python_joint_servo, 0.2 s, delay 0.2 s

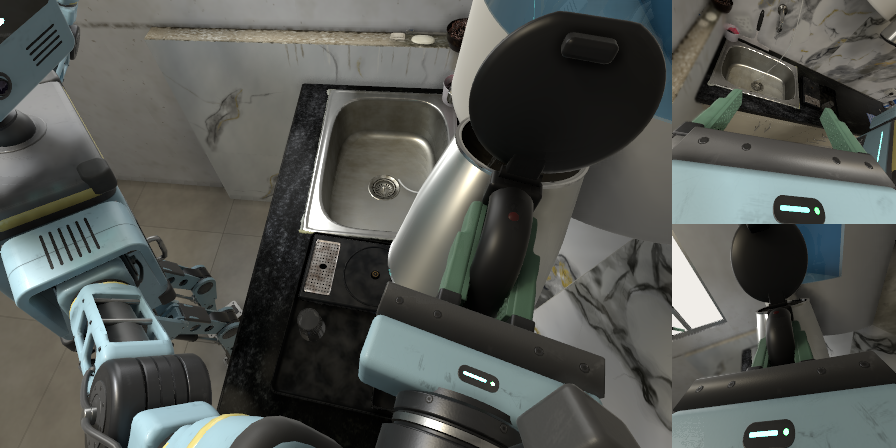R joints 0 114 52 30 -29 88 -50, 369 -658 705, 86 50 -6, 50 -87 0, 21. L joints 82 66 -18 97 -62 86 -2, 437 345 514, 45 -77 -45, -75 -60 27, 110. Torso joints 500. Camera 218 -695 926, 27 43 -86, 79 -61 -6
right.servo_j([0.008, 1.988, 0.900, 0.532, -0.507, 1.537, -0.878])
right.gripper.move(0.021)
left.servo_j([1.424, 1.156, -0.310, 1.699, -1.086, 1.504, -0.043])
left.gripper.move(0.110)
torso.move(0.500)

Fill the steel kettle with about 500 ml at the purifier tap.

right.servo_j([0.016, 1.979, 0.902, 0.549, -0.506, 1.522, -0.873])
right.gripper.move(0.000)
left.servo_j([1.419, 1.158, -0.308, 1.699, -1.084, 1.504, -0.046])
